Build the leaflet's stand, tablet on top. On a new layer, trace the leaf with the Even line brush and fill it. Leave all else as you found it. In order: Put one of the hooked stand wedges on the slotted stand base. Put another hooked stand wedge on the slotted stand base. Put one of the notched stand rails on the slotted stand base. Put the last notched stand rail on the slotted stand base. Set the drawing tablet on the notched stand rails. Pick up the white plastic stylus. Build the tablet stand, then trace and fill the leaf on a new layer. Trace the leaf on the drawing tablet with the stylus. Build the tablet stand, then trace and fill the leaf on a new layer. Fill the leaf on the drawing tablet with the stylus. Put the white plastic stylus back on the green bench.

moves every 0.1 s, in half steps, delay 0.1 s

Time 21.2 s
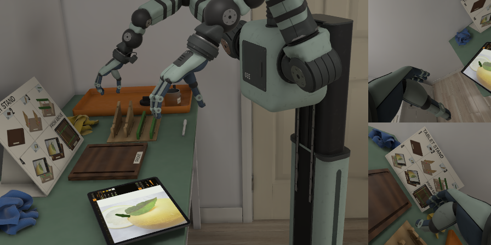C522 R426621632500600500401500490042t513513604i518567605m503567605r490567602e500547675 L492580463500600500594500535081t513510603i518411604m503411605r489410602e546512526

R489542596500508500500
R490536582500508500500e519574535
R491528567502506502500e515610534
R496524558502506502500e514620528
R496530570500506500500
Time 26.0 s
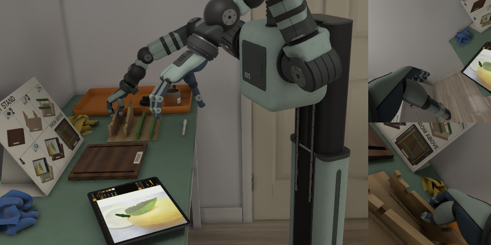C522 R421660675500600501400500502006t513530605i517549606m503548605r489546603e508582688 L492580463500600500594500535081t513510603i518411604m503411605r489410602e546511526

R504422501
R504428499
R504442499t499510497r500499499
R504466499
hold
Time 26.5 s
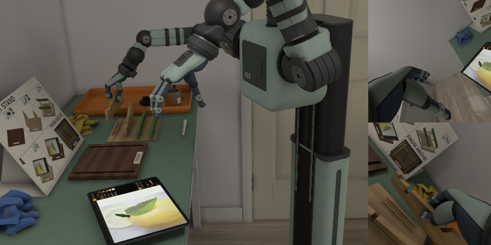C522 R421643675500600500400500502006t514530605i518549606m503548605r490545602e512586689 L492580463500600500594500535081t513510603i518411604m503411605r489410602e546511526

hold
hold
hold
R503494485498494500500
R502490471496488501500
R502486453495478503500
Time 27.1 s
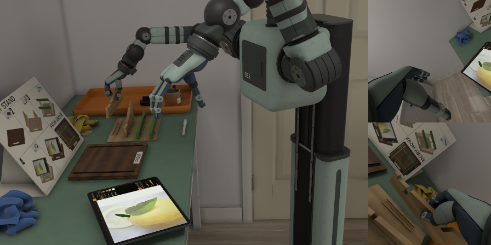C522 R421642674500600500400500501006t513530605i518549606m503548605r489546602e511586689 L492580463500600500594500535081t513510603i518411604m503411605r489410602e546512526

R502484438493470506500
R504486428491466506500
R503490424489464504500
R502494422489462504500t498510497i499493498
R502496422489462504500
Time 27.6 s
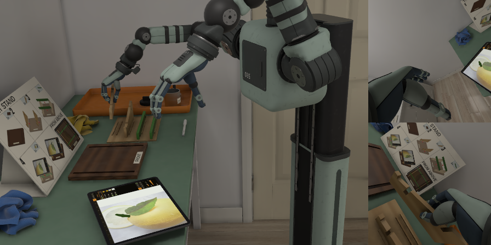C522 R421639658498600492403496475006t513530605i518549606m503548605r489546602e510583689 L492580463500600500594500535081t513510603i518411604m503411605r489410602e546512526

R502498420489462506500
R502498420489464506500
R502496420489464506500
R502496422489462504500
R502498422489462504500
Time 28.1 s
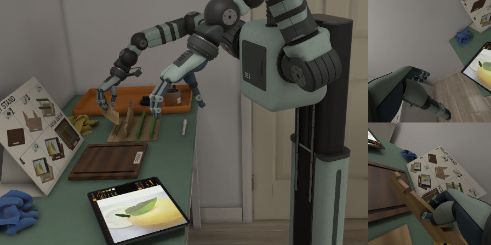C522 R421639637497598482417488445006t512530605i517548606m503548605r489546602e503574685 L492580463500600500594500535081t513510603i518411604m503411605r489410602e546511526

R500498422489462504500
R500498420489464506500
R502498422489464506500
R502498422489462506500
R502498422489462504500
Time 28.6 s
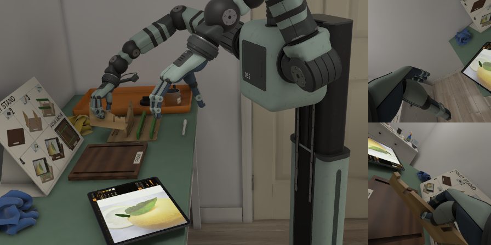C522 R420639617501596472440479423006t512530605i517548606m503548605r489546602e491567676 L492580463500600500594500535081t513510603i518411604m503411605r489410602e546511526

R500498422489464504500
R500498420489464504500
R500498422489464506500
R502498422489464506500
R502498422489462506500
